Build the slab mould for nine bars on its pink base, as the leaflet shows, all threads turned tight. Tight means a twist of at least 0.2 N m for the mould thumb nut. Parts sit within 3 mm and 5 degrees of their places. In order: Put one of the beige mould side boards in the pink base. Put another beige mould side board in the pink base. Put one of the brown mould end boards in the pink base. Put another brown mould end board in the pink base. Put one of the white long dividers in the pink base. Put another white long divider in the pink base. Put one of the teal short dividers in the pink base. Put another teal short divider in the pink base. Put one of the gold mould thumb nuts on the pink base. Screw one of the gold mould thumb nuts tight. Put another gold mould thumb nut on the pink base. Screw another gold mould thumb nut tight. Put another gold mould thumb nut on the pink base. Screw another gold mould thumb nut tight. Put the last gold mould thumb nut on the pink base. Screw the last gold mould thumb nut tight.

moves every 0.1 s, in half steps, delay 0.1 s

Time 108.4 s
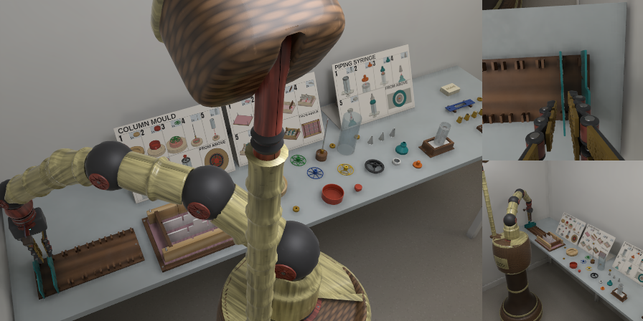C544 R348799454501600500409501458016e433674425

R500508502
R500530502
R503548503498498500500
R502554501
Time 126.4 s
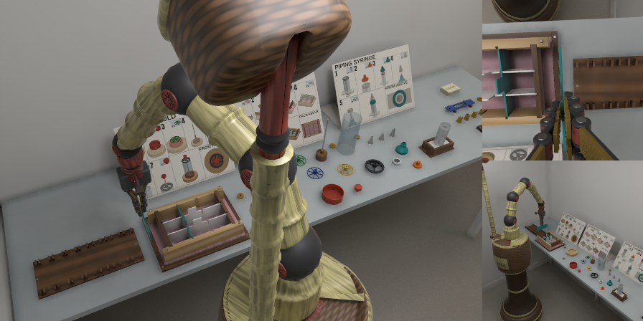C544 R425781487499600500410499457003e477633440

R632496555501500496500
R632496555
R630500554
R614516547
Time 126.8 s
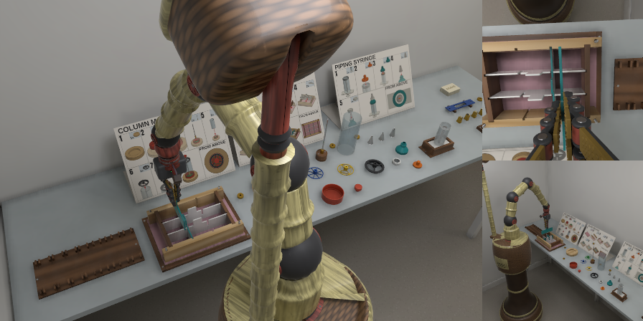C544 R451781498500600499410500457003e490630446

R593534538
R554548522
R521548510
R502532500
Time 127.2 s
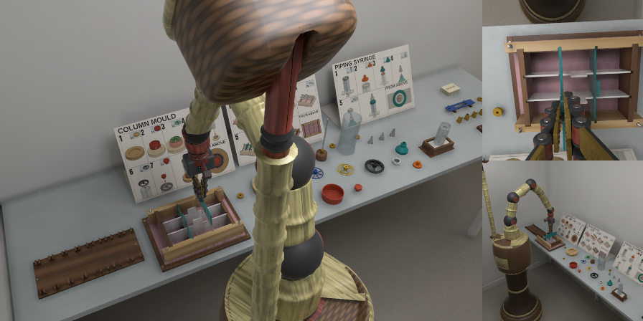C544 R470789506500600499410500457003e497634454

hold
hold
R501494498
hold
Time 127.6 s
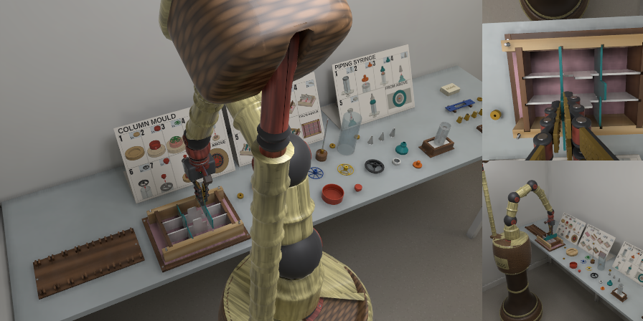C544 R470792506501600500410501457003e497635455

hold
hold
R497498497
hold
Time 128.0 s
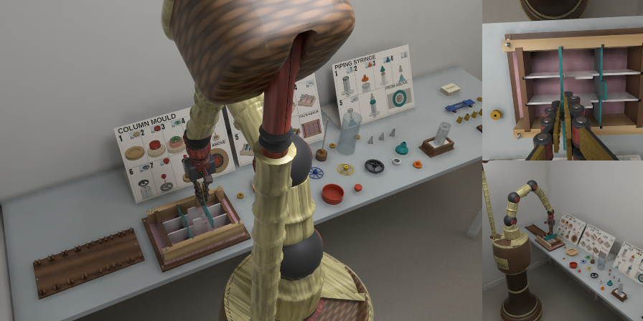C544 R470792506501600500410501457003e497635455

hold
hold
R503496495500500502500
R505498495
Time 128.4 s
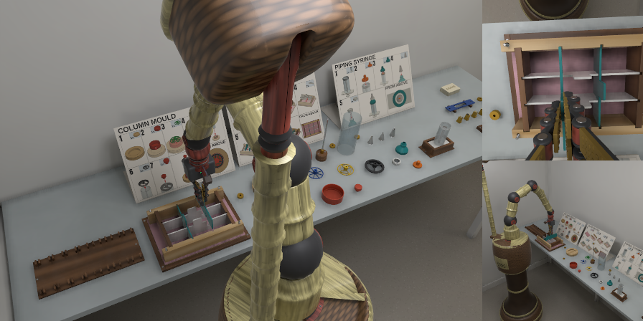C544 R469792506501600500410501457003e497635455

R503500495
R501502496
R501504496
R501504498
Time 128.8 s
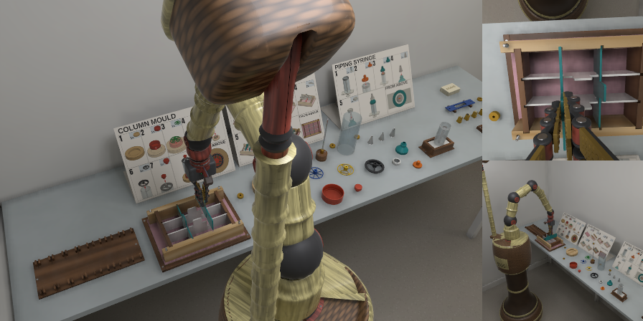C544 R470793505500600500410500457003e497635455

R501504498
R501502498
R501504498
R501504498
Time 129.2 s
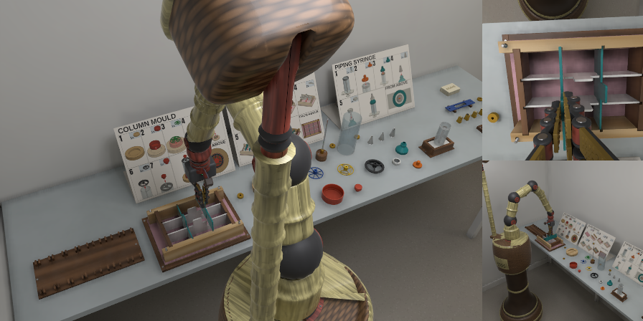C544 R470794505500600500410500457003e497636455

hold
hold
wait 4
R501496496
hold
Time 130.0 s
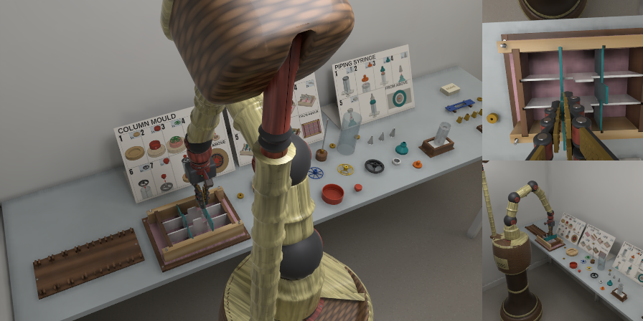C544 R470795505500600500410500457003e496636456

hold
R501496498
hold
R501498498
R501508498
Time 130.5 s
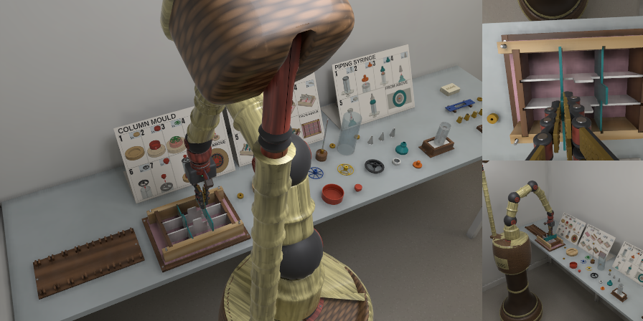C544 R470795505500600500410500457003e496636456

R501518498
R501524498
R501520498
R501514498
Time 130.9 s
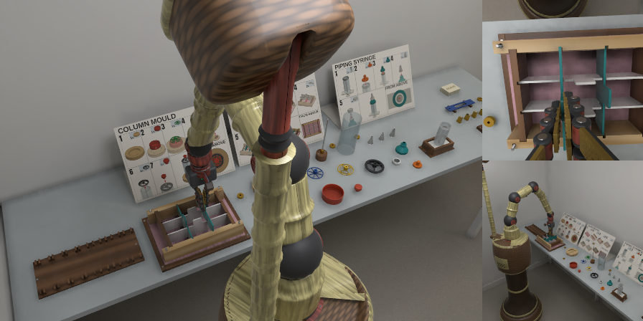C544 R470799505500600500410500457003e495639457

R501508498
R501504498502500501500
R501502498
R501502498
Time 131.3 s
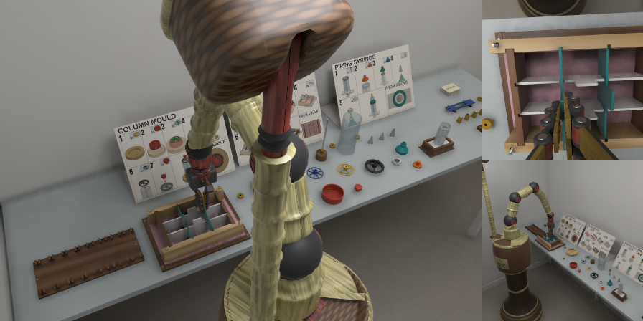C544 R470801505500600500410500457003e495640459

R501504498
hold
hold
hold
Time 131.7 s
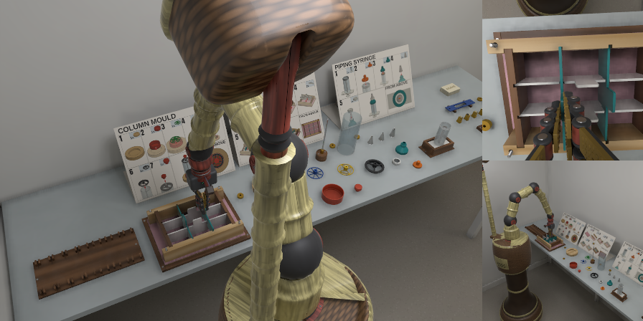C544 R470802505500600500410500457003e495641459

hold
hold
R500510498
R500522498
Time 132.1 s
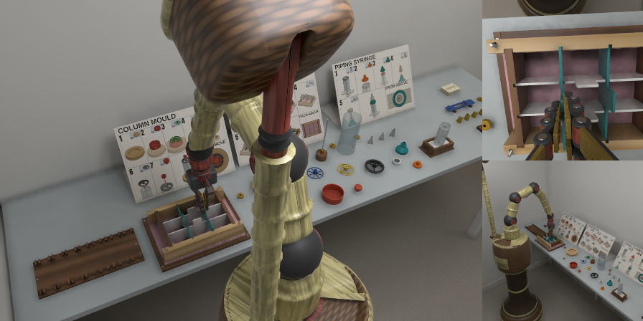C544 R470802505499600500410500457003e495641459

R501526498
R502518500
R501508498
hold
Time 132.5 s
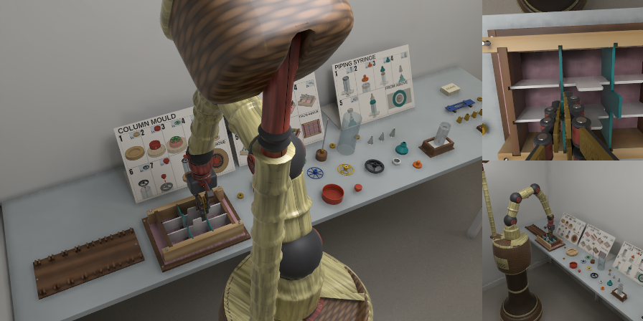C544 R470807505500600500410500457003e493645461

hold
hold
R501500498500500500510
hold
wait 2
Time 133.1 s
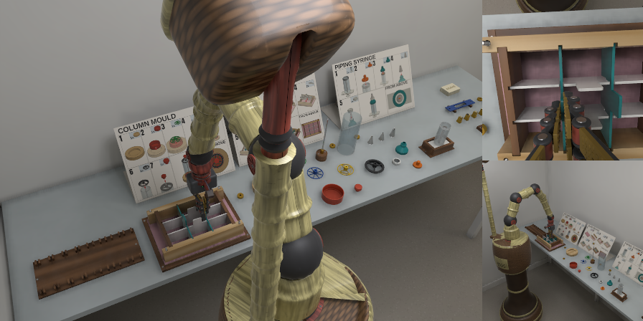C544 R470807505500600500410500457003e493645462

hold
hold
R501496496
hold
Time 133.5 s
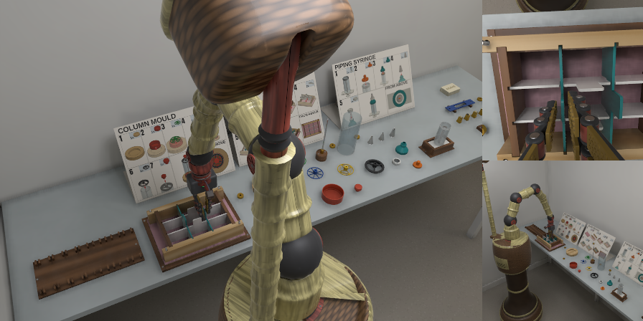C544 R470808505500600500410500457016e493645462

hold
hold
R501476498500500500519
R504456501500498500500
R517444519502488500500
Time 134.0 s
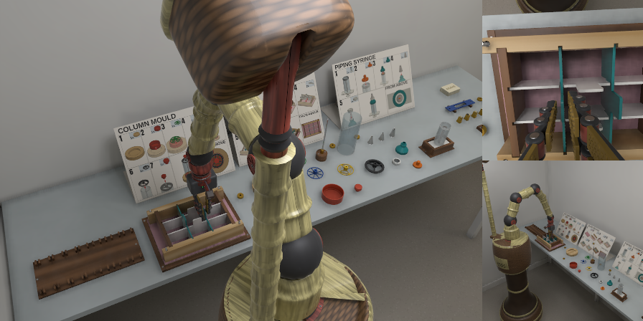C544 R470807505500600500410500457016e494644461

R535452535500474500500
R550470554500458500500
R559488566500446500500
R564500571500440498500
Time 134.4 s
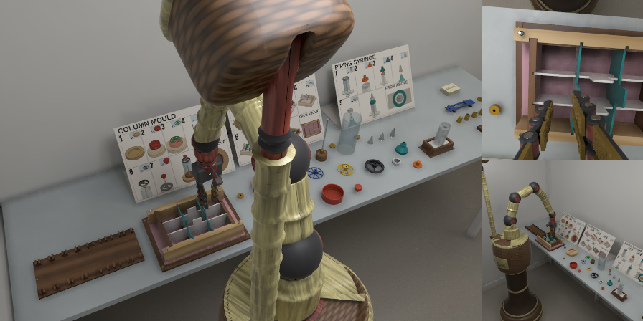C544 R475798511499600500418500443030e499639460

R564498571500438498500
R565496569501438498500
R563496567502438500500
R563508565502438500500
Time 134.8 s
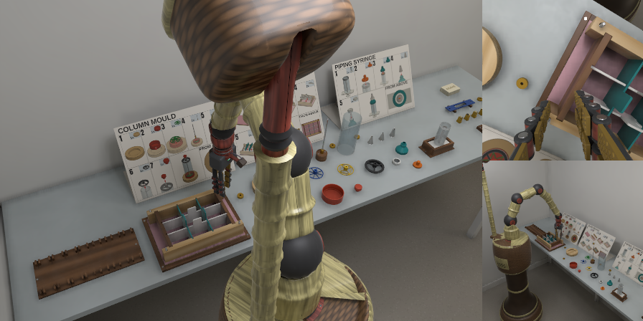C544 R488798526500600499448499414035e507643468

R558522562502438500500
R546546549502444500500
R530564532502452500500
R515568513501470498500
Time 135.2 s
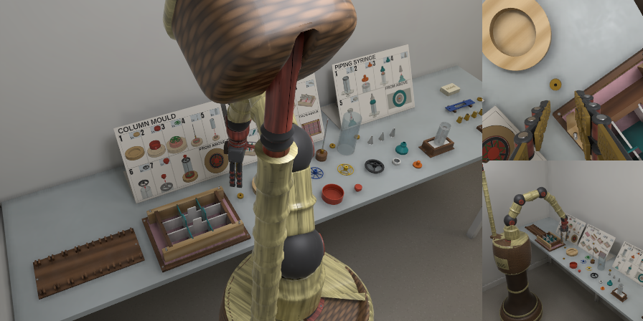C544 R500803539499600499488499401035e513650476

R505556503503486497500
R499532496
hold
hold
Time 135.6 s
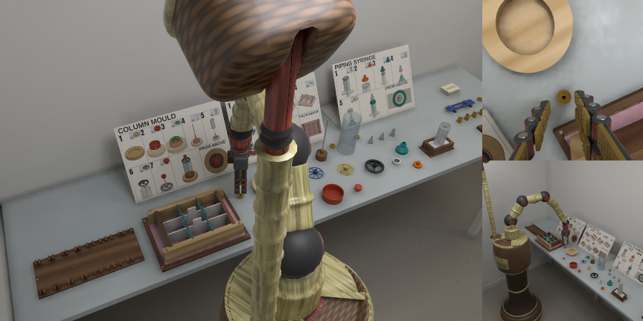C544 R502815541500600499502499400035e513659482

hold
hold
R501520496
R501540496
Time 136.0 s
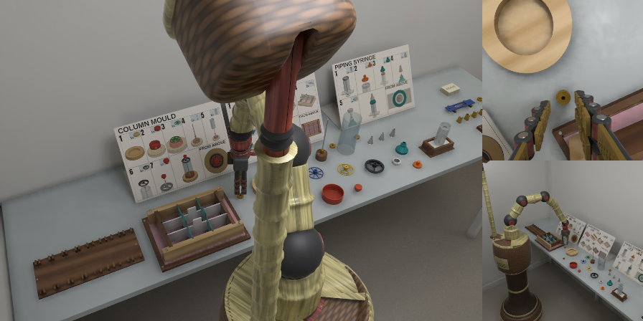C544 R502815541500600500502500400035e513659481

R503552493
R500540498
R501522496
hold
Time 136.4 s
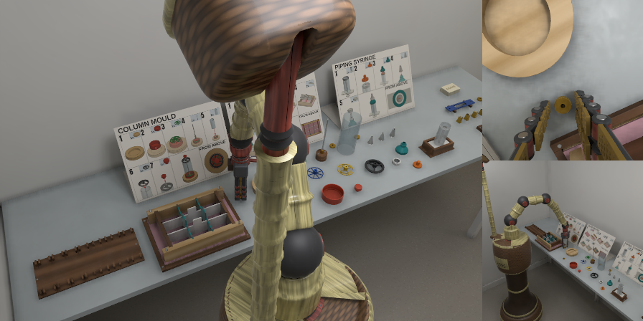C544 R502824540500600499502499400035e513666485

hold
R500496498
R500498498
R500498498500500502465
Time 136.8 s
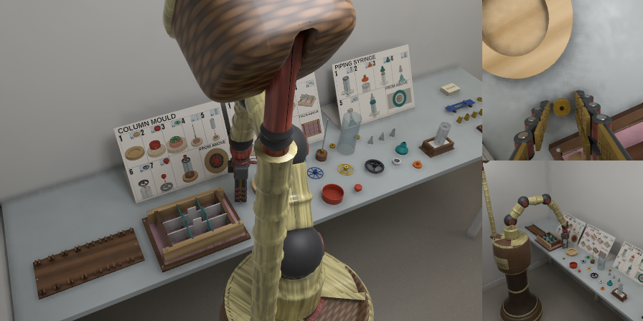C544 R502825540500600500502500400035e513667485

hold
R501496498500500500500
hold
hold
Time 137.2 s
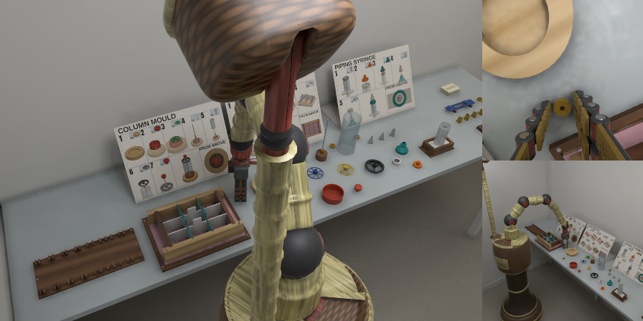C544 R502825540500600500502500400030e513667485

hold
hold
hold
hold
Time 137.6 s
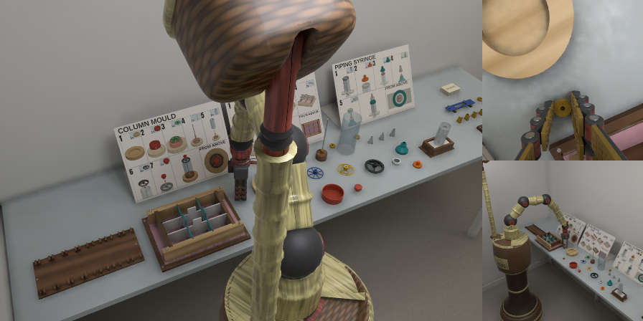C544 R502825540500600499502499400023e513667485

hold
R499482496
R499460496
R498430499500498500500
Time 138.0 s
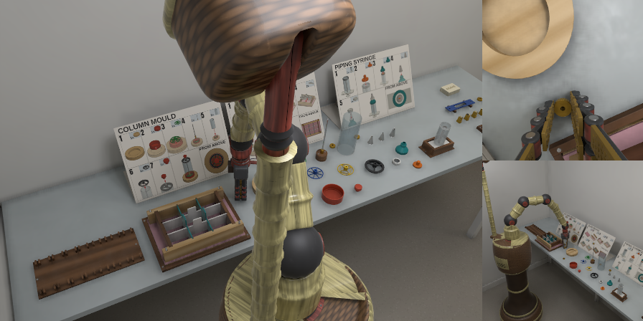C544 R502825540500600499502499400023e513666485

R497404495500494500500
R483392490500478500500
R463400482498458500500
R440426473498442499500
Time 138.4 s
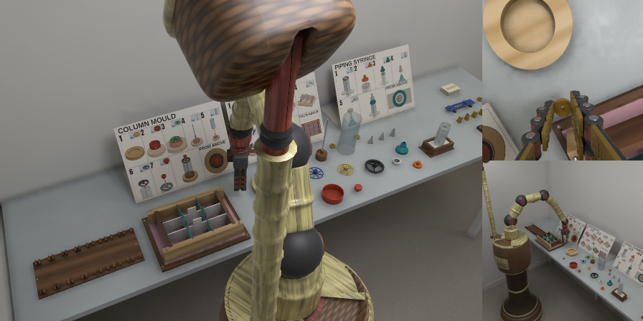C544 R501808540500600501508501400023e513653478

R424454466498434499500
R415478460498432500500
R410490459498432500500
R410494459500432500500
